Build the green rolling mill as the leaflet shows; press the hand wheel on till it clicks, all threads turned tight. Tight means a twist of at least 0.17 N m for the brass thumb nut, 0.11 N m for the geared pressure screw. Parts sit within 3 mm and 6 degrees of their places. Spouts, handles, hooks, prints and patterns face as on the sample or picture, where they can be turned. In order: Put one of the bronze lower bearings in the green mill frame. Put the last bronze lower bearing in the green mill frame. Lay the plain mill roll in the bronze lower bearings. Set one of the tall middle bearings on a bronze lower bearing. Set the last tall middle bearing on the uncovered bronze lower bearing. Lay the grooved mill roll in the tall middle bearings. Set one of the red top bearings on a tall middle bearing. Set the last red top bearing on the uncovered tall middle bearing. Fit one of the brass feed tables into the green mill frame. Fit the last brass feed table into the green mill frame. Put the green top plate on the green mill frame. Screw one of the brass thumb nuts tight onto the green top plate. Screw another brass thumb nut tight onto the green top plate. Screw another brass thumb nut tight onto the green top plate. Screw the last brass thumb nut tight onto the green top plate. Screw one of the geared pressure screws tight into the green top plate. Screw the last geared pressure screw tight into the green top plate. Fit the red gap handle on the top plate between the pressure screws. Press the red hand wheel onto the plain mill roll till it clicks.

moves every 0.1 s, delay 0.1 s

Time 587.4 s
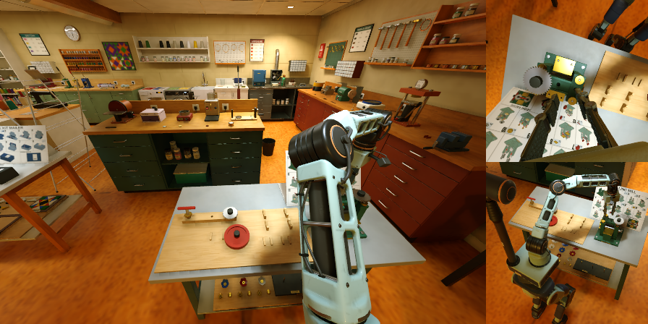C533 R605614377501600500422501438040e538539320

R448513502499474500500
R447514503499474500500
R449513503500475500500e475492486
R449513502500475500500
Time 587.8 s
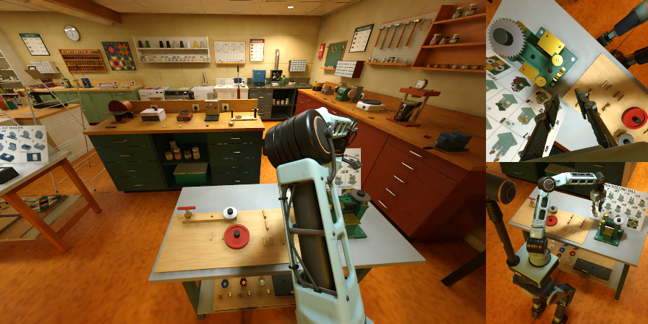C533 R582620378501600500452500412040e525533312

R449513502499475500500
R449513502499475501500
R448514502500475501500
R448513502500475500500
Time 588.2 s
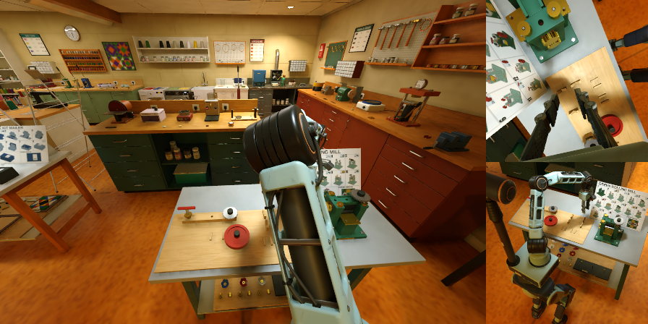C533 R562625379502600500484500401040e516530306

R447513502500475500500
R449513502500475501500e484502494
R449513502500475501500e484503496
R448513502500475500500
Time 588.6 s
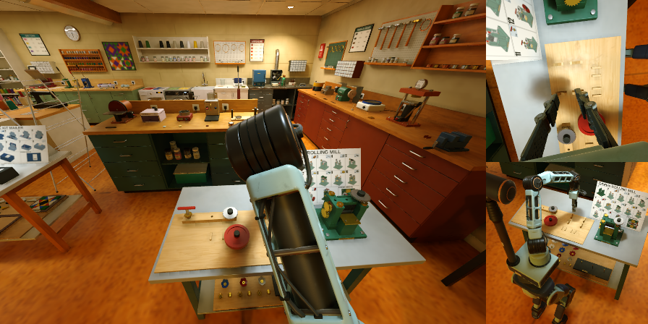C533 R536632380501600500528500404040e509529302

R448513502500475500500
R449514502500475501500
R449513503500475501500
R449513503500475501500
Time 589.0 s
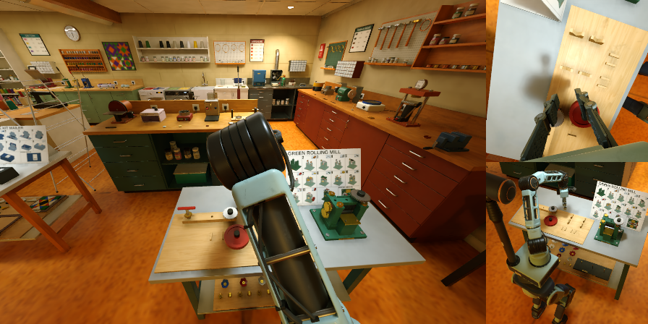C533 R514638381501600500562500422040e503531301

R454512502500478500500
R462510501500481500500
R470507501500485501500
R481504501500491501500
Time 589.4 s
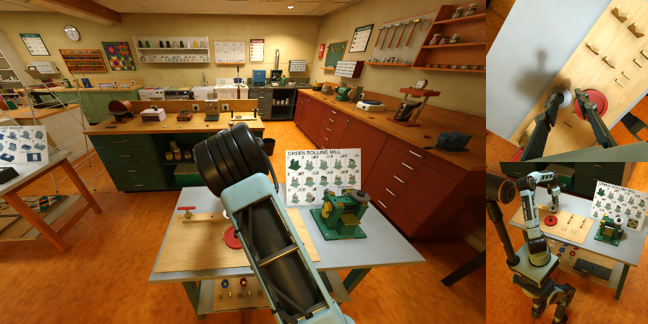C533 R493643382501600500585499447040e497535302

R491503500500496501500
R496501500
hold
hold
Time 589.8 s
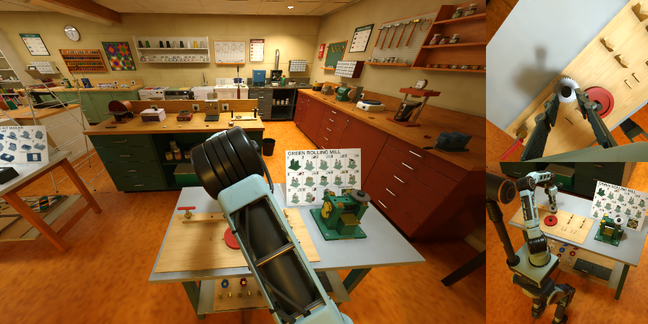C533 R488645382500600500589500455040e496537303

R500505501500500500500e496504500
R500511501
R499516501500499500500
R501517501
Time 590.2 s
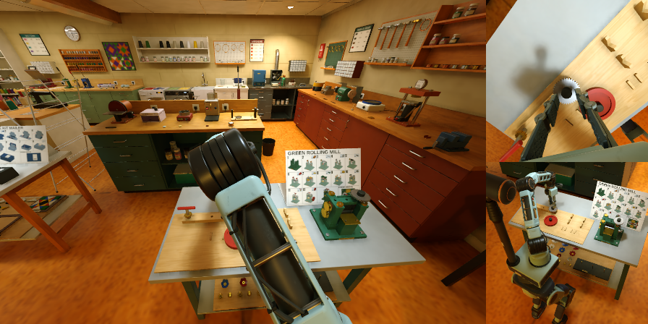C533 R488646382500600500589500455040e495538304

R500513501
R499507500
R500502500
hold
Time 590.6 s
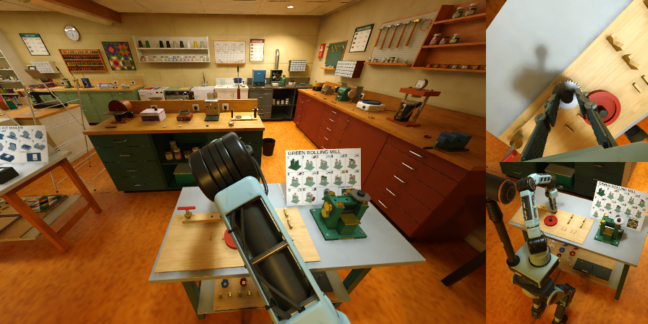C533 R488652383500600500590500456040e494540305

R500500500501500500479
R500500500
R500500500500500500500
hold
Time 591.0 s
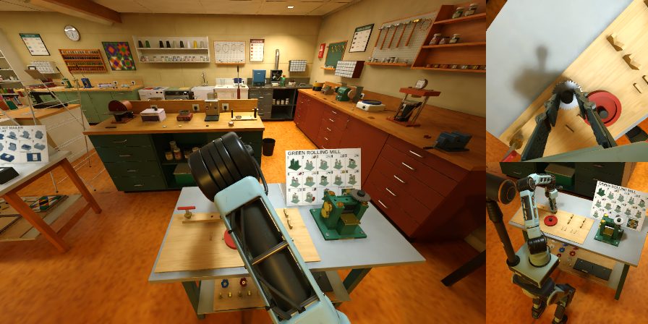C533 R488652383500600501590500456034e494540305

hold
hold
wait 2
R500494500
R501487500
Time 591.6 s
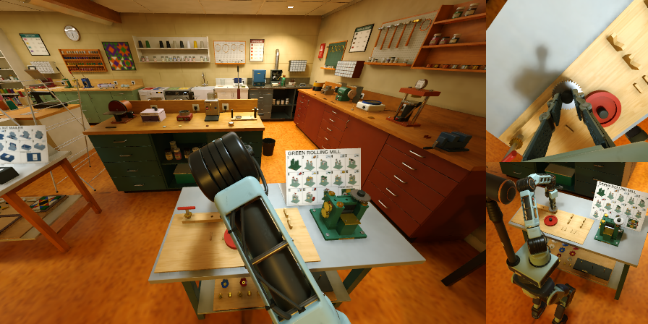C533 R488652383500600500590500456027e494540305

R503475500500498500500
R507467499500495500500
R519468499500489500500
R531476498500481500500
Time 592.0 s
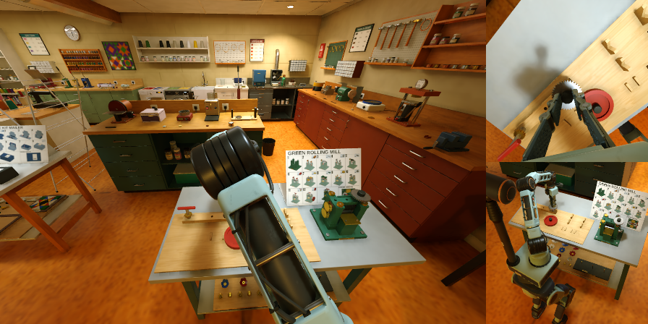C533 R489643382500600500591500459027e497536302

R541482498500474500500
R547484497500470500500
R550485497500469500500e527486497
R550485497500469500500
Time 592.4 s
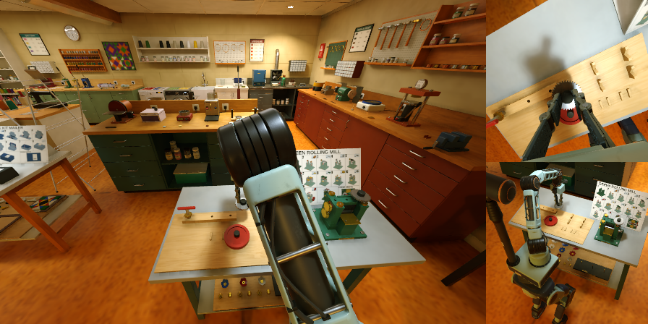C533 R506635381500600500600500494027e508528301

R549485497500469499500
R549486497500469499500
R550486496500468499500
R550485496500468500500
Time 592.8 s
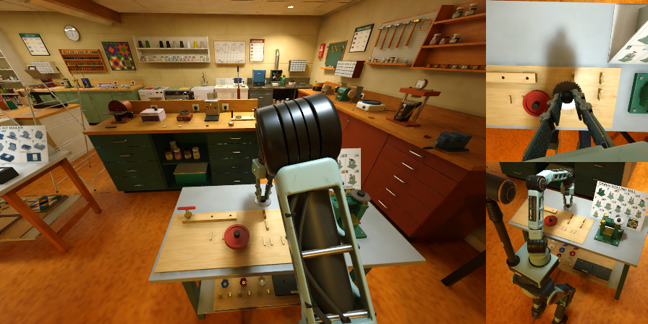C533 R528629380500600500592500540027e520523299

R549485497500469500500
R551485498500468499500
R549486497500468499500
R549486497500468499500
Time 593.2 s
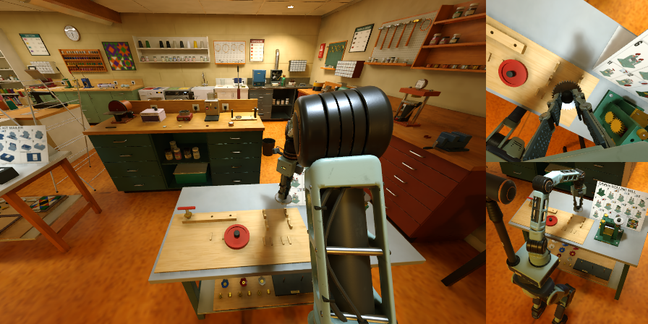C533 R550622378500600500562501578027e531521298

R549486497500469500500
R551485497500468500500e520501502
R550486497501469500500e519502502
R548486497501469499500
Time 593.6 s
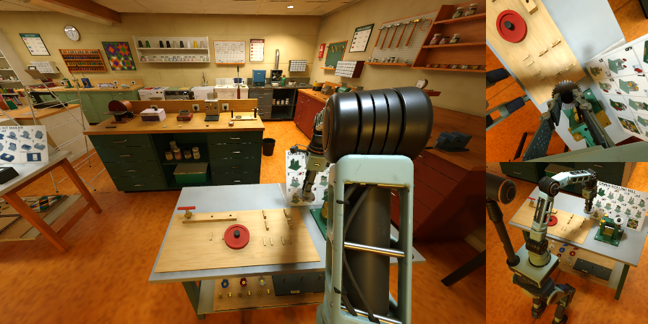C533 R572616377499600499519501598027e541521299

R548486497500469499500
R546486497500470499500
R539489497500475500500
R531491497501481500500
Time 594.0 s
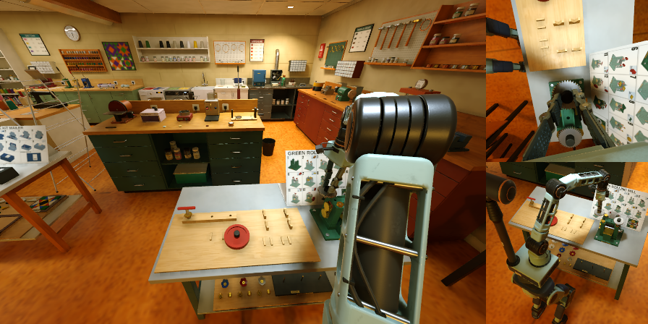C533 R593611375500600499473501596027e551523300

R519499499501488499500
R509506500500494499500
R502506500
R500501500500499500500
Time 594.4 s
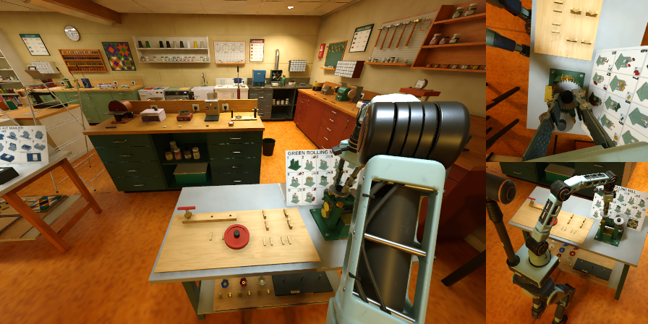C533 R602610375500600499454500589027e556525301

hold
hold
R499502499
R499505499
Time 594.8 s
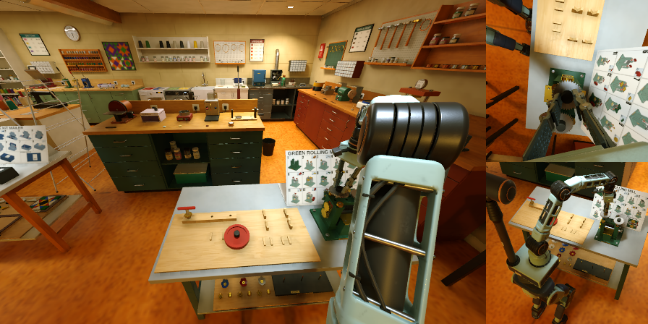C533 R602611375500600499454500589027e557525301

R499505499
R499505499
R499504499
R500504500
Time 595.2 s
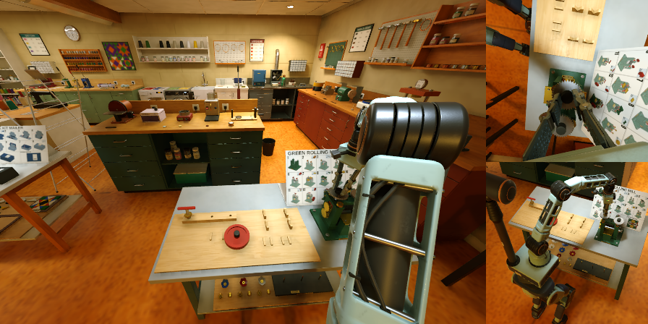C533 R602613374500600499454500589027e556525301

R500505500
R500505499
R500504499
R500503500
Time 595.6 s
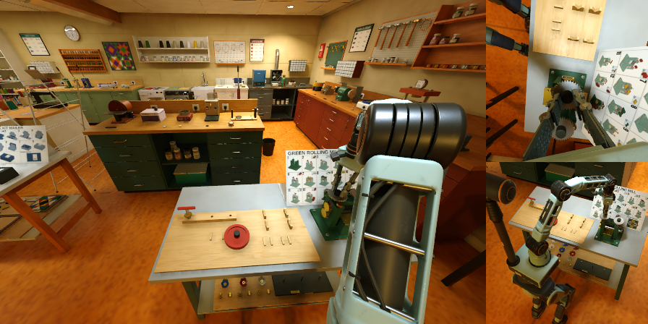C533 R602616374500600499454500589027e557525302

R500502500
hold
hold
R499500500500513500504
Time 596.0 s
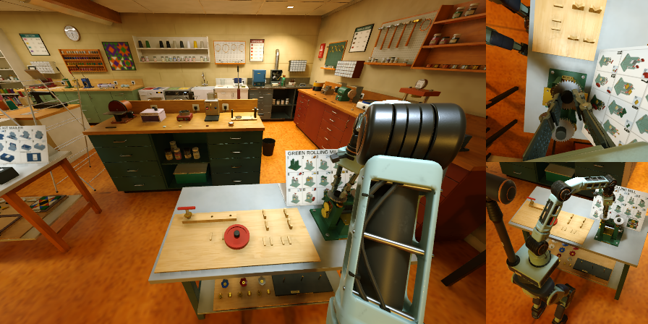C533 R602617374500600499454500589027e557525302

R499500500500528500500
R500501500499539500500
R500501499499547501500e490503507
R500501499499550500500
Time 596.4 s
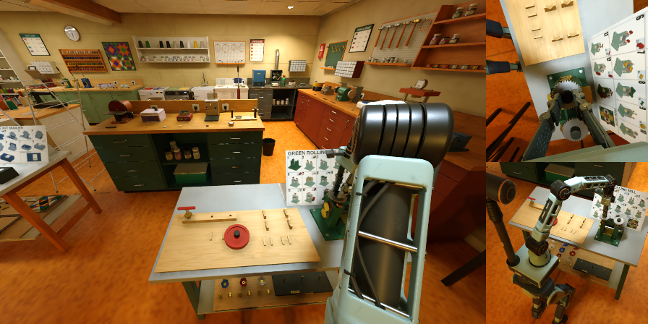C533 R602617375500600499489500599027e555526303

R500501499499551500500
R500501499499551500500
R500501498499551500500
R499501498499552501500
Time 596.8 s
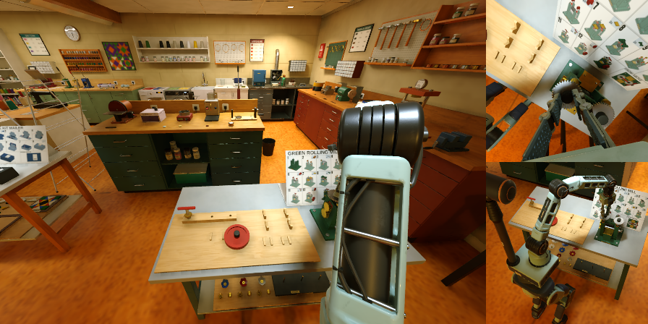C533 R602617375500600500560500580027e551527306

R499501498499552501500e489506509
R499501498498550501500
R499501497498551501500
R499501497499551501500
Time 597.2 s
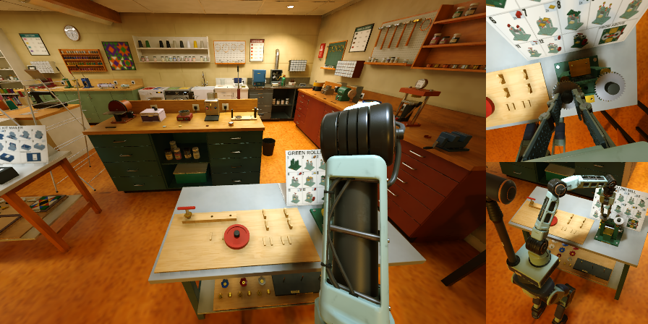C533 R602617375500600500599500514027e546528308

R498501497499551501500
R498501497499551501500
R498501497499551501500e489508511
R498501498499551501500
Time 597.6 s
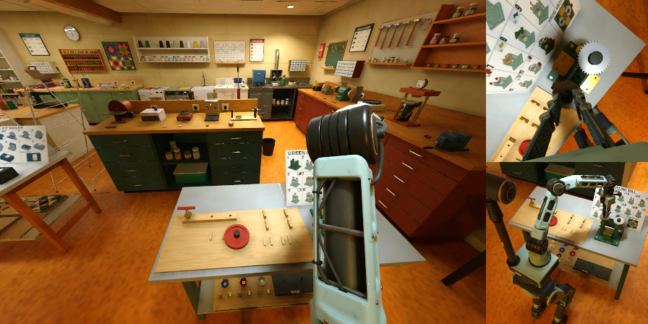C533 R602617375501600500580500440027e543530311

R497501498499551501500
R497501498499551501500
R497501498499551501500
R497501499499551501500e490512511
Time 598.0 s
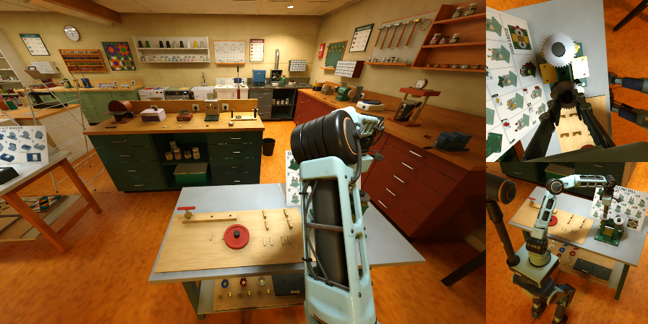C533 R602617374501600500516500401027e538534315

R497501499499551501500
R497501499499551501500
R497501499499550501500
R498501500499544501500e493512510
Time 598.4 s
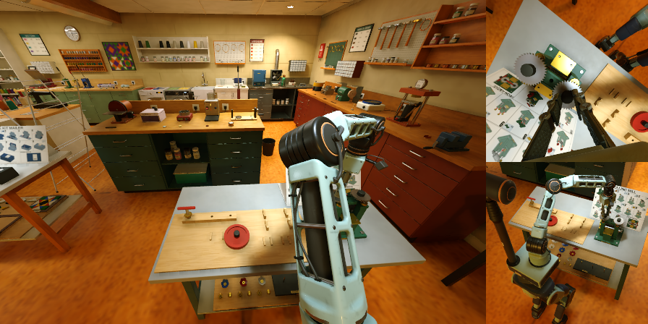C533 R602617374500600500442500419027e534538319

R498501500499537501500
R498501500499527501500
R498502500500518501513
R498502500500509501500
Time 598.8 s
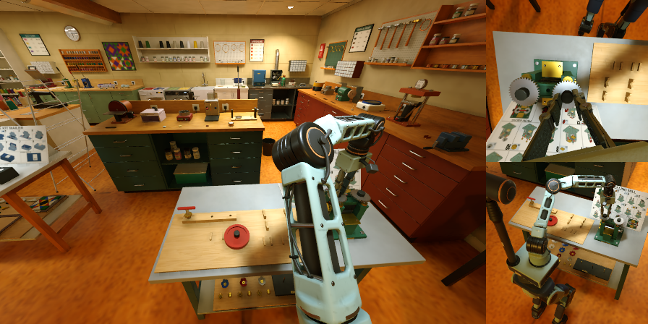C533 R602617374500600499406500465027e531542322

hold
hold
R501500500500498500500
R501500500500487500500
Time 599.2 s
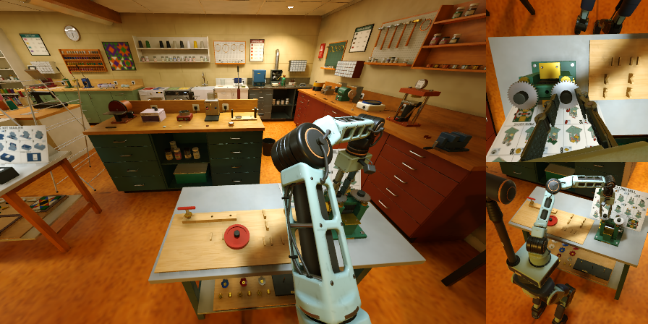C533 R602617374500600499405499470040e531542322

R500500500500473500500
R500500500500460500500e506493495
R500500500500451500500
R500500500500447500500
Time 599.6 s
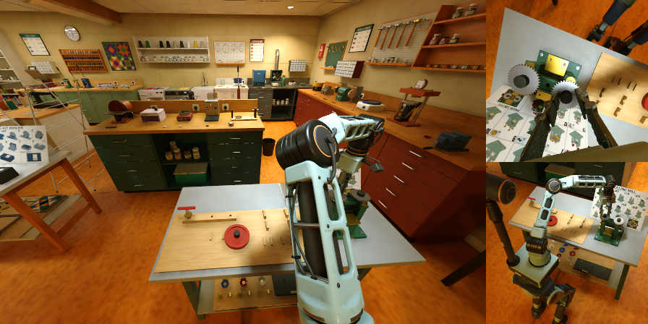C533 R602618374500600499429499430040e533540321

R500499500501446500500
R500499500501446500500e508491492
R500500500500446500500
R500500500500447500500
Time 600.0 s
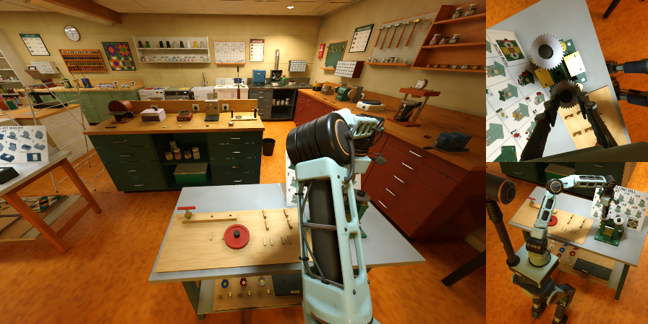C533 R602617374500600499502499400040e537535317

R500499500500446500500
R500499500501447500500
R500500500501448500500e509494493
R500500499500447500500
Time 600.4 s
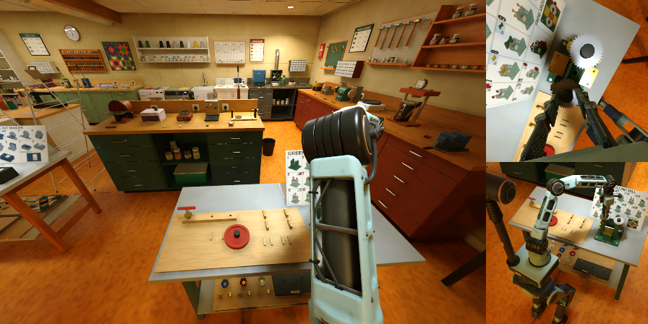C533 R602617374500600499567500426040e542531312

R499500500500446500500
R500500501500447500500
R500500500500448500500
R500500500501447500500
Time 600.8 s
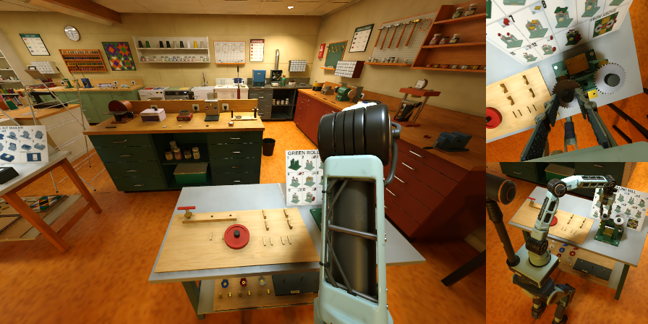C533 R602617374500600499600500507040e546529309

R500499500501446500500e508496494
R500500500500447500500
R499500500500446500500
R500500500500447500500
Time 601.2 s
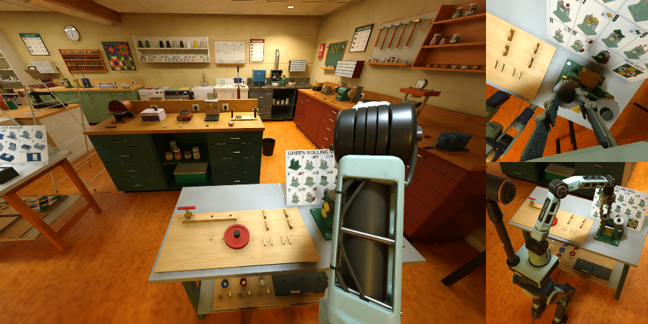C533 R602617374500600499571501571040e550527306

R500500500500448500500
R500500500501453500500
R500499500501461500500
R500499500500472500500
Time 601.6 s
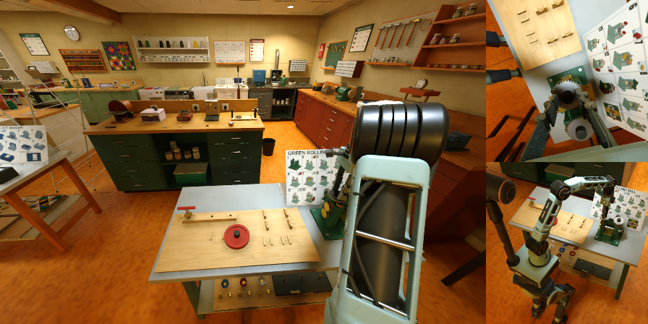C533 R602617374500600499495501600040e554526303

R500501500500480500481e501500501
R500501500500490500500
hold
hold
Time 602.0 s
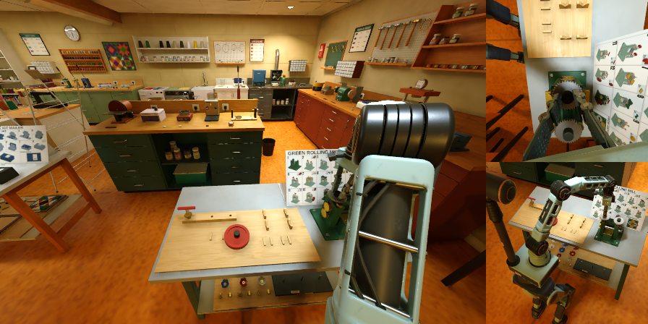C533 R602617374500600499470501595027e555526303

hold
R500500500500514500500
R500500500500529500500
R500500499500540500500
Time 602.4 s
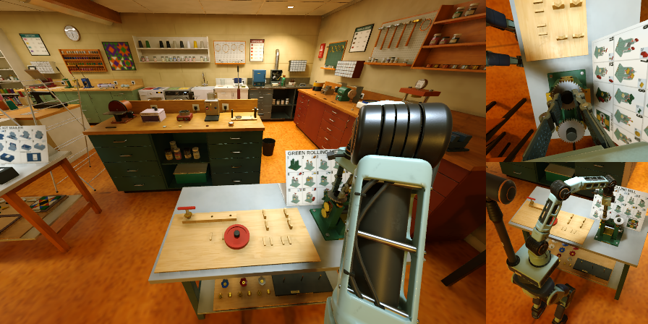C533 R602617374500600499484501599027e555526303

R500500499499548500500
R500500499499552501500
R500500498499554500500
R500500498499553500500e488504508
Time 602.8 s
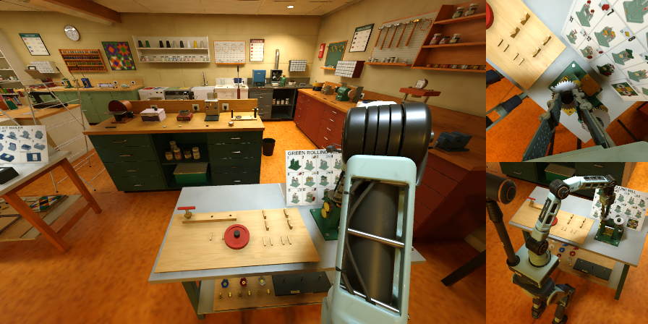C533 R602617375499600500546500589027e552527305

R500500498499554500500
R500500497499553500500
R499500497499554501500
R499500497498553501500
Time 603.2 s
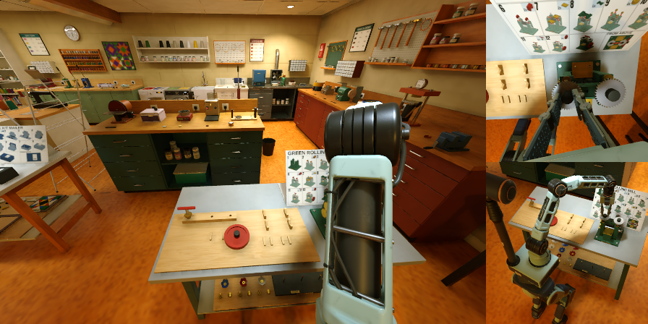C533 R602617375500600500598500518027e547528308

R499500497498553501500e488507510
R498501497499553501500
R498501497499554501500
R498501497499553501500
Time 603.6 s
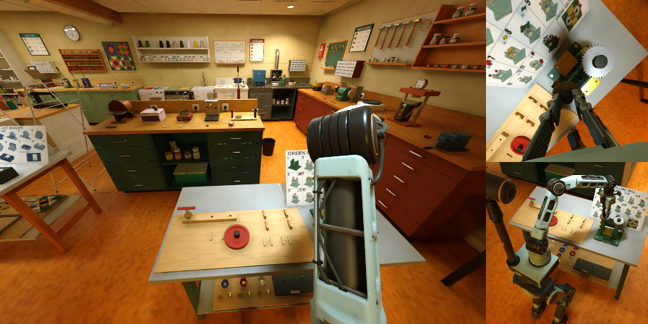C533 R602618375500600500581500442027e543531311

R497501497498554501500e488510510
R497501498499553501500
R497501498499554501500
R497501498499554501500
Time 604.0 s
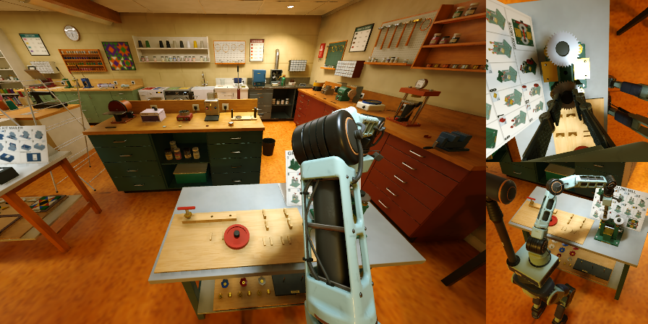C533 R603617374500600500524500403027e539534315

R497501499499552501500e489512511
R497501499499553501500
R497501500499552501500
R497501500499547501500
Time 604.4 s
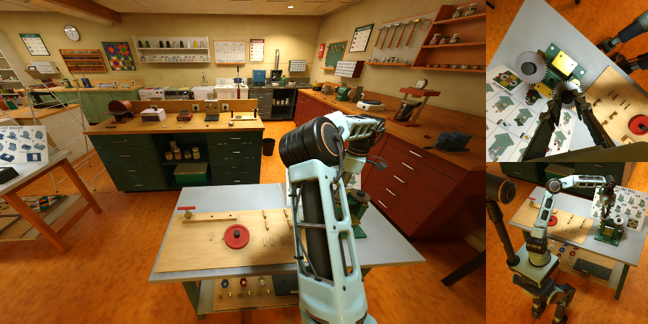C533 R602617374500600500437500422027e534538319

R497501500499540501500
R498501500499529501500e496510508
R498501501499519501513
R498501501499509501500
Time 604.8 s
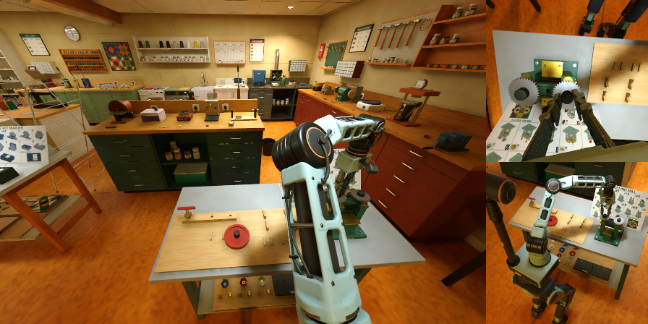C533 R602617374500600499406500465027e531542322

R498501501500503501500
hold
R501500499500497500500
R501500500500486500500
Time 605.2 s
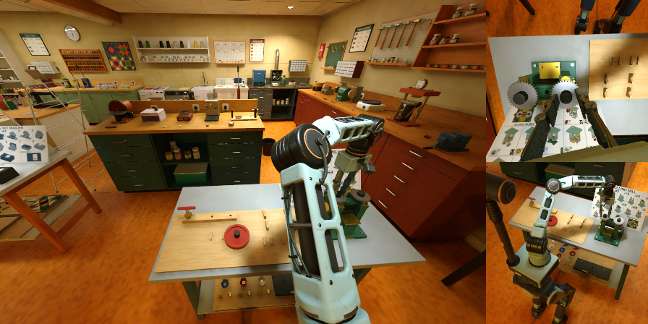C533 R602618374500600499405499470040e531543323

R500500500500473500500
R500499500500460500500
R500500500500451500500
R500500500501448500500e507490492
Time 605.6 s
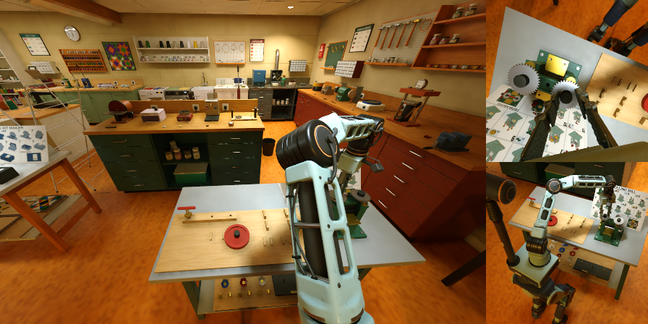C533 R602618374500600499423499436040e533540321

R500499500501447500500
R500500500500447500500
R500500500500447500500
R500500500500447500500
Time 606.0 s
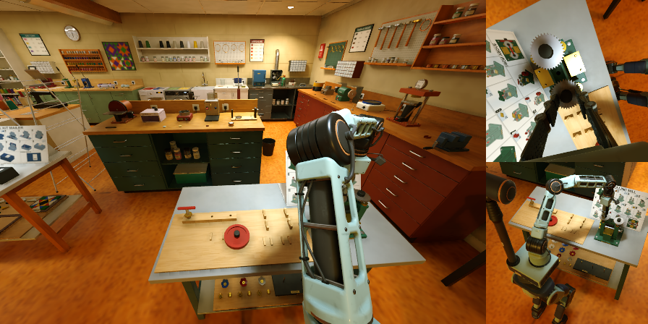C533 R602618374500600499502499400040e537535317

R499499499500446500500e509492492
R500499500501447500500
R500500500501446500500
R500500500500446500500
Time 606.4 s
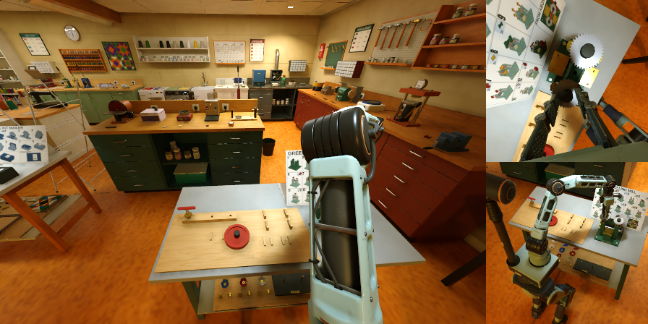C533 R602618374500600499574500433040e541532313

R500500500500447500500e509496495
R500500500500447500500
R500500500500446500500
R500500500500446500500
